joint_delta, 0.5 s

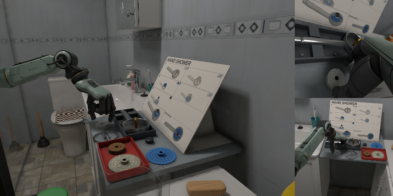R joints -10 -9 114 -13 -70 21, 511 54 45, 0 0 -100, 98 -18 0, 38, tips 19 17 149, 20 95 150, 8 53 89, -13 49 80. Torso joints 757. Base. Camera 826 -662 342, -16 95 -28, 99 16 -2

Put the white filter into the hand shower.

R497496464495539513501t500500500i500500500m500500500r500500500
